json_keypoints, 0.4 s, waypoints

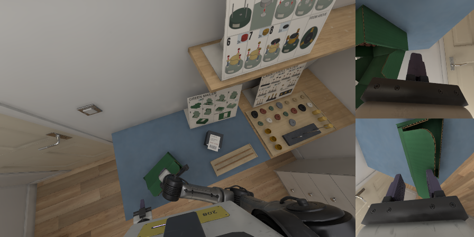R 174 58 249, 25 18 -95, -78 -55 -31, 48. L 45 240 127, 71 17 -68, -2 97 23, 0. Base. Head -12 69. Camera 215 -11 974, 35 -7 -93, -20 -98 0
{"right": {"points": [143.9, 37.1, 363.1, 200.7, 76.8, 259.4, 147.5, 39.5, 238.4]}, "left": {"points": [-41.0, 218.9, 209.0, 44.4, 249.2, 129.7, 44.8, 229.8, 125.2]}, "base": [0.0, 0.0, 0.000], "head": [-0.201, 1.200]}

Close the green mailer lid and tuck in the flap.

{"right": {"points": [144.3, 37.4, 362.7, 200.8, 76.9, 258.7, 147.5, 39.5, 238.0]}, "left": {"points": [41.5, 275.1, 222.2, 97.7, 285.1, 116.1, 88.7, 267.3, 111.6]}, "base": [0.0, 0.2, 0.000]}
